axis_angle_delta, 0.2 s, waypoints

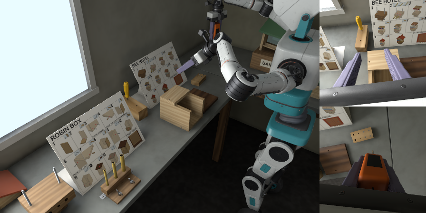R 574 -225 330, 0 0 -100, -37 -93 0, 42. L 514 280 357, 71 0 -71, 0 -100 0, 59. Base. Camera -34 1285 985, 45 -65 -61, -83 -56 -1

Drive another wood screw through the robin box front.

right position: 0.2 0.0 -0.1; rotation: -0.17 0.99 -0.02 0.4; gripper: 3.2
left position: 0.3 0.1 -0.2; rotation: -0.20 0.98 0.08 0.2
base: 3.7 0.1 1.4
